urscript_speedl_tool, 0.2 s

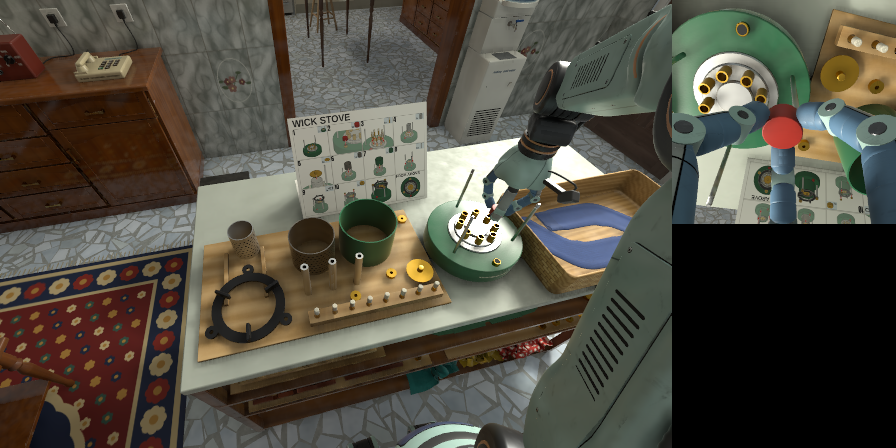R 342 461 428, -1 100 0, -100 -1 8, 22, tips 0 -20 146, 16 9 146, -17 9 146. Base. Head -12 50. Camera 1534, 0 77 64, 100 0 0

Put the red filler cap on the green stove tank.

speedl(in_tool([0.006, -0.124, 0.201, -0.02, 0.01, 0.11]), a=5)
rq_move(241)
set_thumb([0.000, 0.000, 0.000])
set_index([0.000, 0.000, 0.000])
set_middle([0.000, 0.000, 0.000])
set_base([0.000, 0.000, 0.00])
set_head([0.00, 0.00])
